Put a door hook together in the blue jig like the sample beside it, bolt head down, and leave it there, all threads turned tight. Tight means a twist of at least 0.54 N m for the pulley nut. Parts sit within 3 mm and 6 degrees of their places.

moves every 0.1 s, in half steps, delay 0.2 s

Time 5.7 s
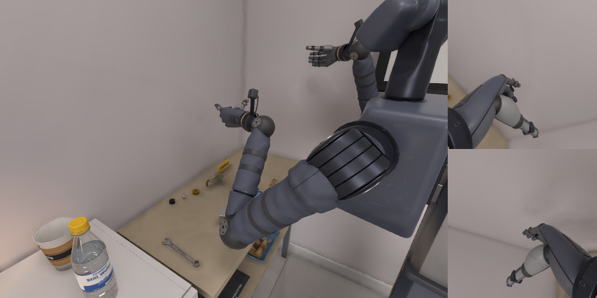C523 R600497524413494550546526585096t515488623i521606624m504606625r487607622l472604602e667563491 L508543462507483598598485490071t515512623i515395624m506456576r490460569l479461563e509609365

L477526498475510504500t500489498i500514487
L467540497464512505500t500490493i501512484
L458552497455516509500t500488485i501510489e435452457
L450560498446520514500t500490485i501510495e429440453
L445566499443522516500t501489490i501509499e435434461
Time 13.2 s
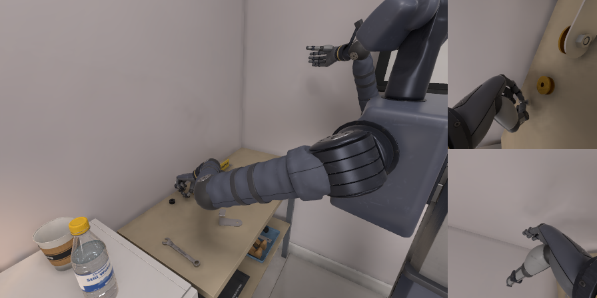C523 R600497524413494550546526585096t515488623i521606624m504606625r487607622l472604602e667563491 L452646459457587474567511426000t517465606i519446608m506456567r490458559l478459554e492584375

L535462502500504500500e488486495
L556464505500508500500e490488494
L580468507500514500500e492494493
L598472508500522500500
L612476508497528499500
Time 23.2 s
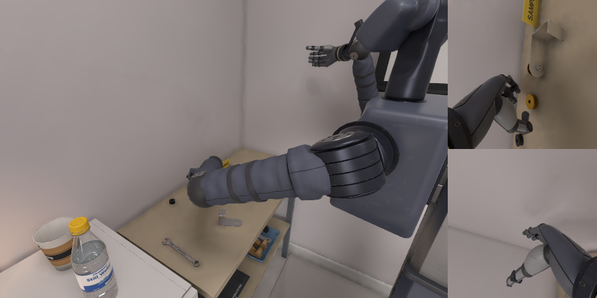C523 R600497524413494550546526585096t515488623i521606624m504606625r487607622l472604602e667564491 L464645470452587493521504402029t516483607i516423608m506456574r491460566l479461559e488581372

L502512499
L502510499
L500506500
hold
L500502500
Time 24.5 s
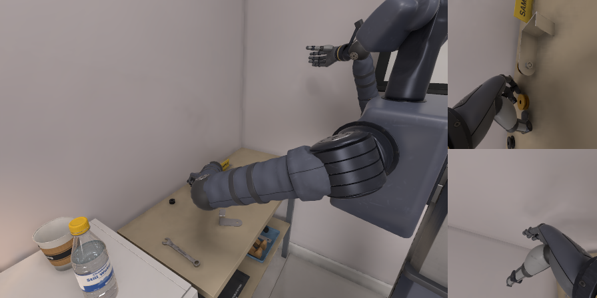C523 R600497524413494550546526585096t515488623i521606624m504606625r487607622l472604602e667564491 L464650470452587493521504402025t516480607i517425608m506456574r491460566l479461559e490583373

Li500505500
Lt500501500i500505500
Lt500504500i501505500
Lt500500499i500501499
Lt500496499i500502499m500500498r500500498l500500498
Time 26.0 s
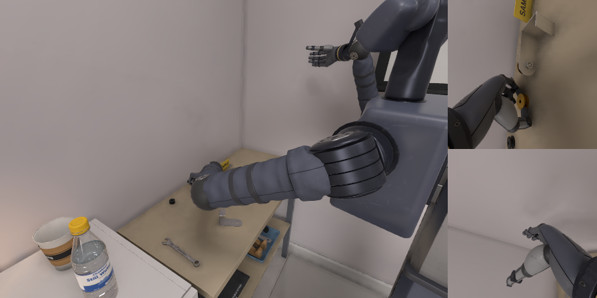C523 R600497524413494550546526585096t515488623i521606624m504606625r487607622l472604602e667564491 L464650470452587493521504402016t517475606i518433608m506456567r490459560l478459554e490583373

L502474499m500499499
L504464498l501500499
L513456498500504500500r500499499
L529448499500510500500t499498499m500500499l500499499
L553444498500522500500e478470484
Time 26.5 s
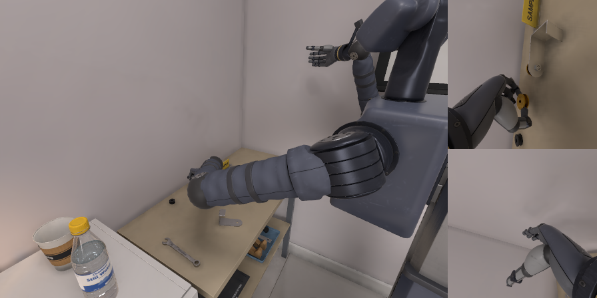C523 R600497524413494550546526585096t515488623i521606624m504606625r487607622l472604602e667564491 L465643470452587494520504402016t517475606i517433608m506455566r490458559l479460553e488581372

L576444495499536498500
L594450491497548499500
L603458490498552501500
L608470492500554500500
L608478492499554498500
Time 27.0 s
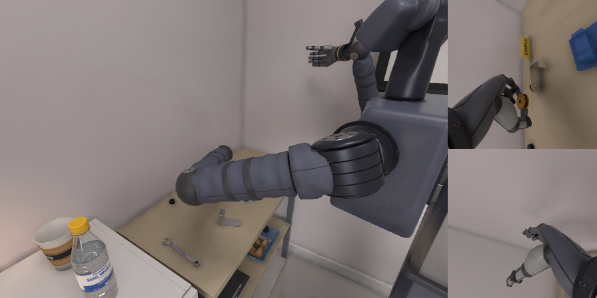C523 R600497524413494550546526585096t515488623i521606624m504606625r487607622l472604602e667564491 L484629469452587508490503401016t517475607i517433608m506456565r490457558l478459552e483574366

L611486493499554498500
L611494493499554498500e496478511
L609506494499552498500e501482520
L603520495500546500500e508496525
L585534495500536500500
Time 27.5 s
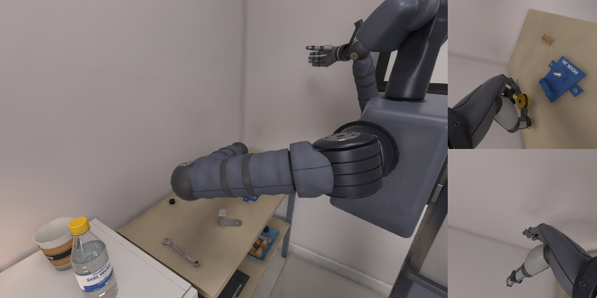C523 R600497524413494550546526585096t515488623i521606624m504606625r487607622l472604602e667564491 L514625468461587530443503418016t517475606i517433608m506456565r490457558l478459552e481569365

L556546496499520498500
L530546498499510498500
L513536498
L502524499
L500514500
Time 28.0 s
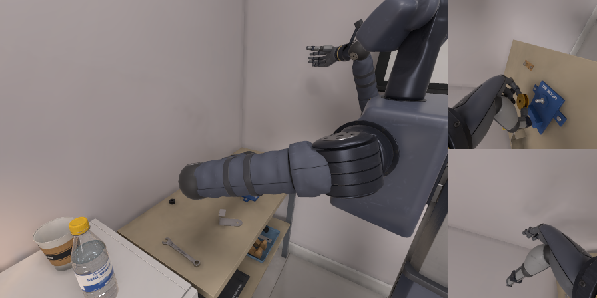C523 R600497524413494550546526585096t515488623i521606624m504606625r487607622l472604602e667563491 L531635468470587538425503434016t517475606i517433608m506456565r490457558l478459552e484572370

L500508500
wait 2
L499500498
hold
L500500500
hold
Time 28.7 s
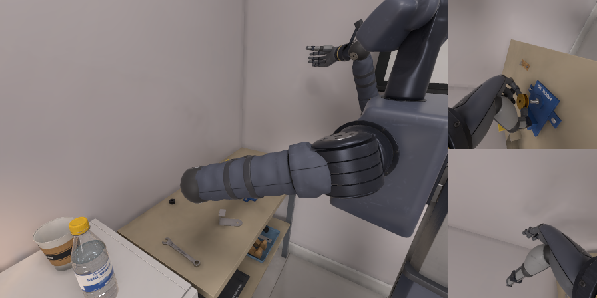C523 R600497524413494550546526585096t515488623i521606624m504606625r487607622l472604602e667563491 L531638468470587538425503433016t517475606i517433608m506456565r490457558l478459552e485575370

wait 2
L500504500499500498500
L498508501496500497500
L497510499
L498508501497500499500
L500508500
L500506500
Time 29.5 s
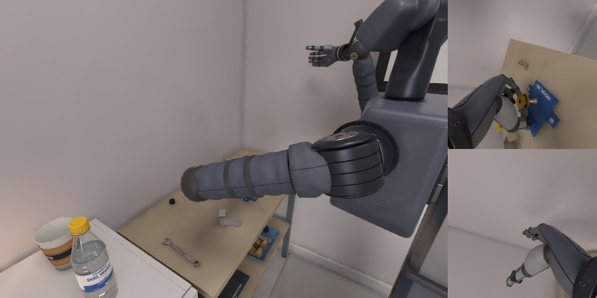C523 R600497524413494550546526585096t515488623i521606624m504606625r487607622l472604602e667563491 L531640468471588537426503433016t517475606i517433608m506456565r490457558l478459552e485575371

L501508497
L500506500
L500504500
L500506500
L499508498
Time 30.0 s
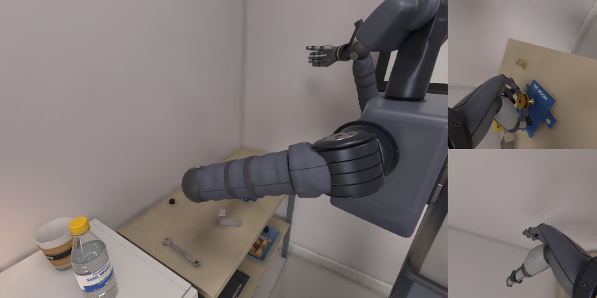C523 R600497524413494550546526585096t515488623i521606624m504606625r487607622l472604602e667563491 L531642468471589536425503433016t517475606i517433608m506456565r490457558l478459552e485575371

L499508498
L502510499
L502514499
L500514500
L500512500
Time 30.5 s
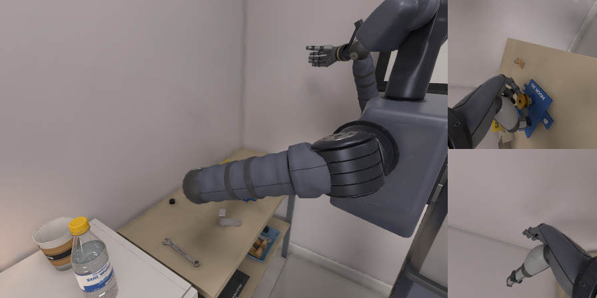C523 R600497524413494550546526585096t515488623i521606624m504606625r487607622l472604602e667563491 L530644468471589536426503433016t517475606i517433608m506456565r490457558l478459552e486577371

L500508500
L500506500
L500504500
hold
hold
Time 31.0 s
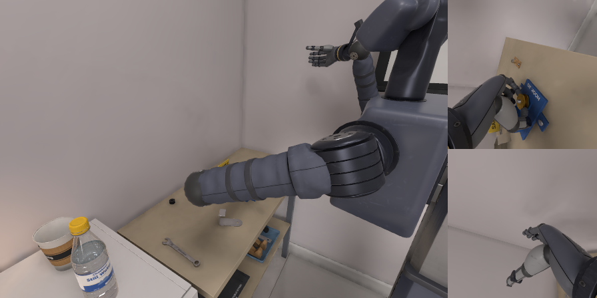C523 R600497524413494550546526585096t515488623i521606624m504606625r487607622l472604602e667563491 L531647468471589536426503433016t517475606i517433608m506456565r490457558l478459552e487578371

L499500498
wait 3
L500500500t499499499i500503499
Lt501500500i500501500
Lt500502500i500499500
Lt500503501i500497500
Lt499505501i499496500
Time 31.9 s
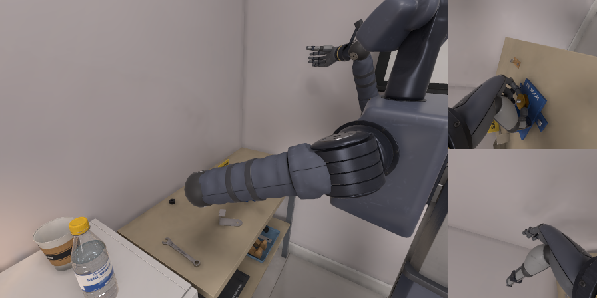C523 R600497524413494550546526585096t515488623i521606624m504606625r487607622l472604602e667563491 L531647468471589536426503433016t517475606i517433608m506456565r490457558l478459552e487579371

Lt499507500i499492499m500500502r500500502l500500502
Lt499504499m500501505l501502503
Lt500502499m500500506r500503504l500501502
Li500499500m500500506r500502504l501502503
Lm500500504r500501504l501502503
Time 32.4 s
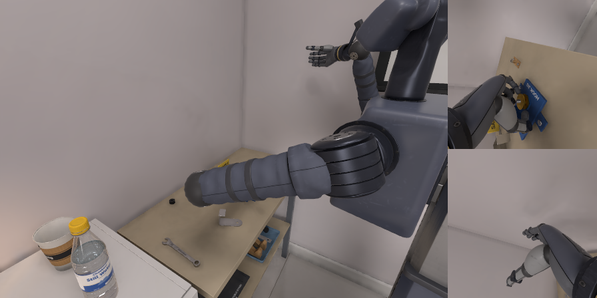C523 R600497524413494550546526585096t515488623i521606624m504606625r487607622l472604602e667563491 L531647468471589536425503433027t516482607i516425607m506456567r490458559l478459554e487579371

Lr500499503l501501503
Lm500500501r500500502
L500498500m500500501r500500502
L500494500l500500501
L500488500
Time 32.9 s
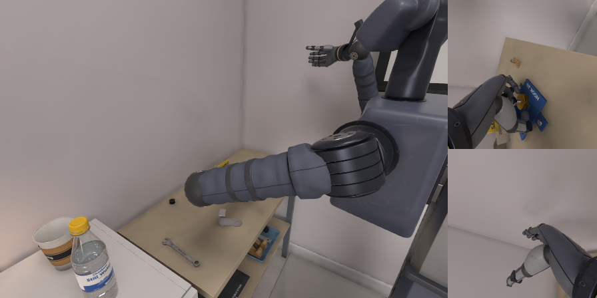C523 R600497524413494550546526585096t515488623i521606624m504606625r487607622l472604602e667563491 L531647468471589536425503433028t516482606i516423607m506456573r490460565l479461558e487579371

L500484500
L500476500
L500468500
L500464500
L500464500
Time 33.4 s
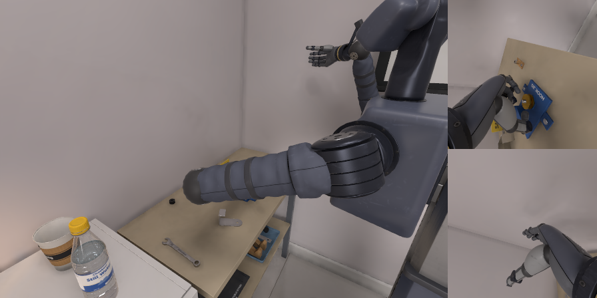C523 R600497524413494550546526585096t515488623i521606624m504606625r487607622l472604602e667563491 L531643468471589536426503433028t516482606i516423607m506456574r490460566l479462559e486577371

L500468500
L502480499
L500490500
L500496500
hold
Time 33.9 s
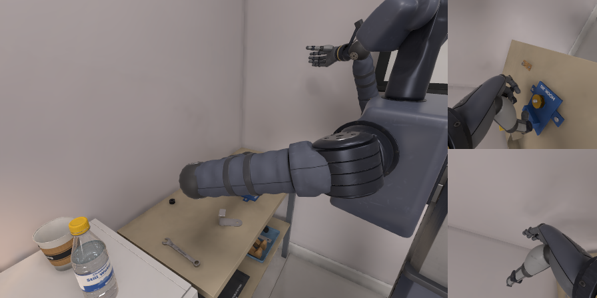C523 R600497524413494550546526585096t515488623i521606624m504606625r487607622l472604602e667563491 L531635468471589536425503433028t516482606i516423607m506456574r490460566l479462559e484572371

hold
Lt500501501i500499502m500500501
Lt501505508i500493510m499499511
Lt502513515i502482516m498490532
Lt498523515i505476513m499461546
Lt498523508m501441536
Lt499514501i505494501m502457515
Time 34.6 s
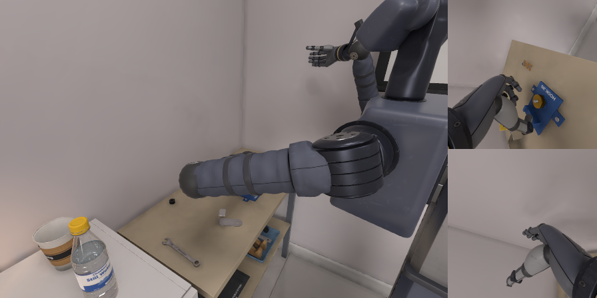C523 R600497524413494550546526585096t515488623i521606624m504606625r487607622l472604602e667563491 L531635468471589536425503433048t518492619i517408622m505452599r490460566l479462559e484572371

Lt500506499i504497499m502476501
Lm500490499
Lm500494500
Li500499500
Li500501501m500501500
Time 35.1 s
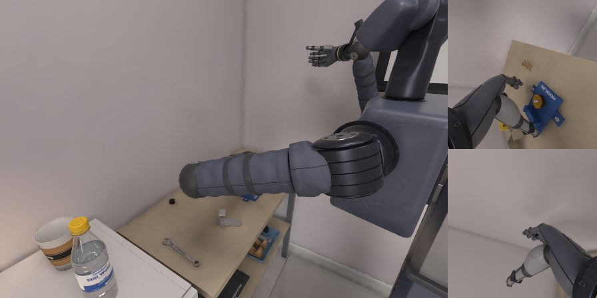C523 R600497524413494550546526585096t515488623i521606624m504606625r487607622l472604602e667563491 L531635468471589536425503433096t515512623i524395624m506395625r490460566l479462559e484572371

L496496493497502499500t500492501i500515501m500510500
L490494480494508501500t500489501i500516501m500512500e487466497
L481490463487516505500t500487501i500512500m500512500e479440495
L475484446479524506500t500488500i500511500m500512500e478426491
L469474426471534510500t500488500i500512500m500512500e478420482
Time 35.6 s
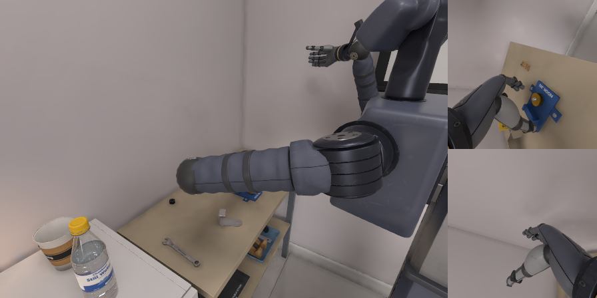C523 R600497524413494550546526585096t515488623i521606624m504606625r487607622l472604602e667563491 L529634465472590534423500437081t515503624i524409625m506404625r490460566l479462559e483569370

L465468408467542514500t500488500i500512500m500512500
L462466398464546518500t500488500i500512500m500512500
L462466394463548521500t500490500i500510500m500512500
L459470397465546524500t500490500i500505500m500507500
L458478405470542524500t500496500i500503500m500505500e494456474
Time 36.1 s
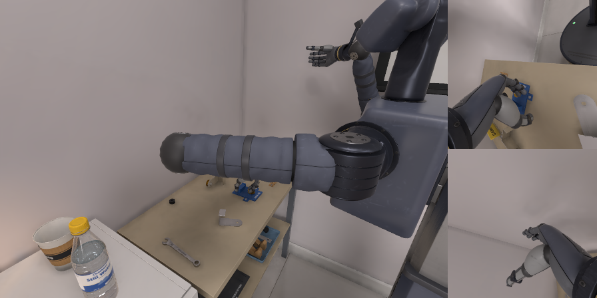C523 R600497524413494550546526585096t515488623i521606624m504606625r487607622l472604602e667564491 L520627442469593519408475471043t515484625i524427626m506424625r490460566l479462559e477550364

L458494421477532521500t500497500m500503500
L459510442487520513500i500502500m500501500
L467522465492510506500t500494499i499503499m500503499r500500498l500499499
L475524486t500498500i500501500m500501500r500501500l500499500
L483518497i500499500
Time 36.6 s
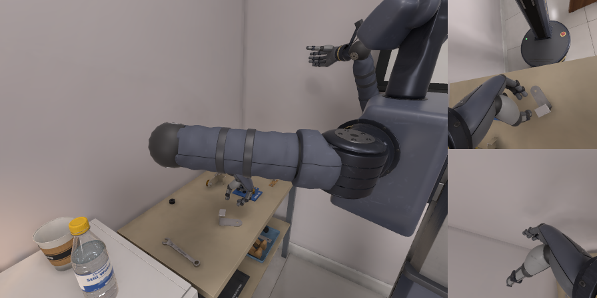C523 R600497524413493550546526585096t515488623i521606624m504606625r487607622l472604602e668563491 L509625420458590512410457505030t515477625i524432625m506431625r490460566l479461559e475542355

L492510502r500500501
L496506502
hold
L499502498
hold
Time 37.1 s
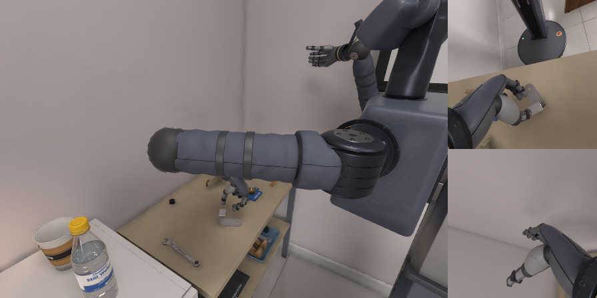C523 R600497524413494550546526585096t515488623i521606624m504606625r487607622l472604602e668563491 L506629420457590511410457506028t515475625i524432625m506432625r490460566l479461559e474544353

L500500500
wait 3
L496504500
L491512500
L486518503
L483522502498500501500
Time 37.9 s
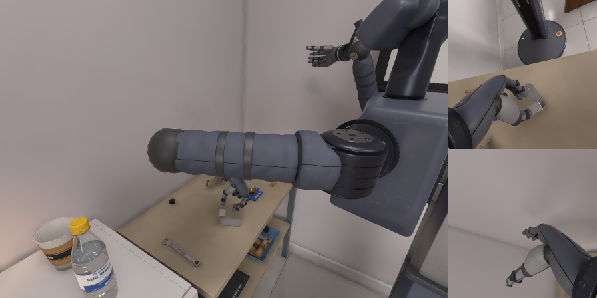C523 R600497524413494550546526585096t515488623i521606624m504606625r487607622l472604602e668563491 L505629420457590511410457506028t515475625i524432625m506432625r490460566l479461559e474544353

L483524502
L481524503
L483524502
L483524502
L485520501
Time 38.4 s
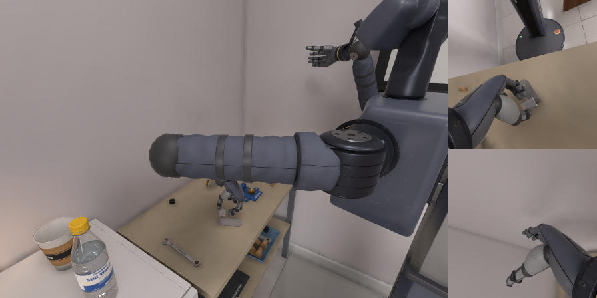C523 R600497524413494550546526585096t515488623i521606624m504606625r487607622l472604602e668563491 L501635420457590510410456506028t515475625i524432625m506432625r490460566l479461559e474547354

L488516499
L493510499
L496508500
hold
L498502501
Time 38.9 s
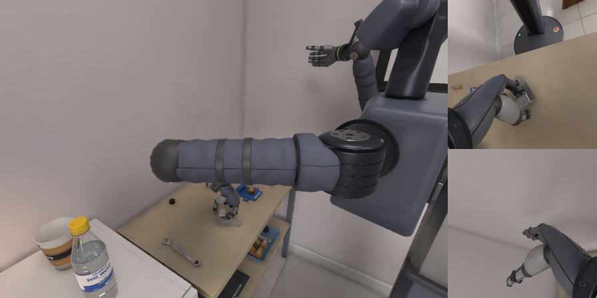C523 R600497524413494550546526585096t515488623i521606624m504606625r487607622l472604602e668563491 L497640420457590510410456506028t515475625i524432625m506432625r490460566l479461559e475550354

hold
hold
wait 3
Lt500494500i500505500m500505500
hold
Lt500494500i500505500m500505500
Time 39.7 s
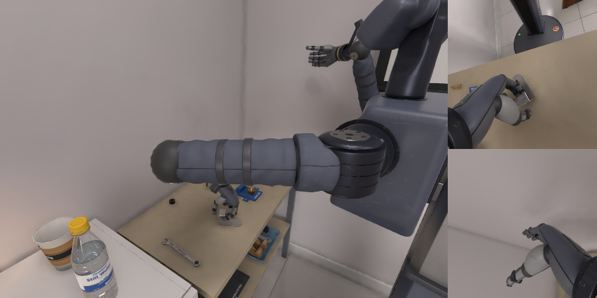C523 R600497524413494550546526585096t515488623i521606624m504606625r487607622l472604602e668563491 L497641421457590510410456506028t515475625i524432625m506432625r490460566l479461559e475551354

Lt500495500i500505500m500505500
Lt500495500i500505500m500505500
Lt500495500i500505500m500505500
Lt500495500i500505500m500505500
Lt500495500i500505500m500505500
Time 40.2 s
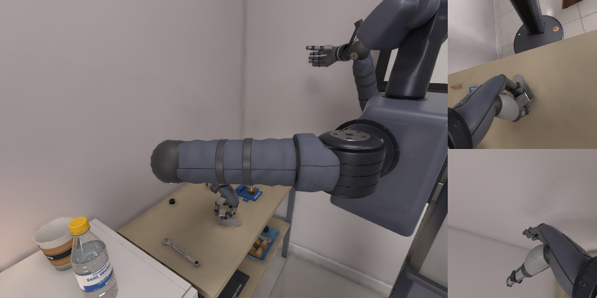C523 R600497524413494550546526585096t515488623i521606624m504606625r487607622l472604602e668563491 L497641421457590510410456506010t515466625i524441625m506441625r490460566l479461559e475551354

Lt500500499i500501500m500505500
Lt500497499i499502499m500501500
Lt501492498i499504499m500501499r500500499
Lt501487496i499505498m500503497r500500497l500500498
Lt501486496i499506498m500505497l501500497
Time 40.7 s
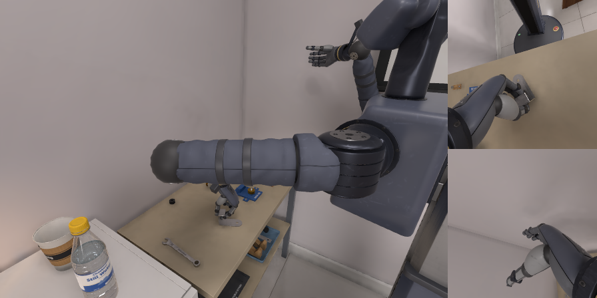C523 R600497524413494550546526585096t515488623i521606624m504606625r487607622l472604602e668563491 L497641421457590510410456506004t515464625i524444625m506446626r490460566l479461559e475551354

Li499506498r500500497
Lt501488496r500500497l501499498
Lr500500497l500500498
Lr500500497l500500498
hold
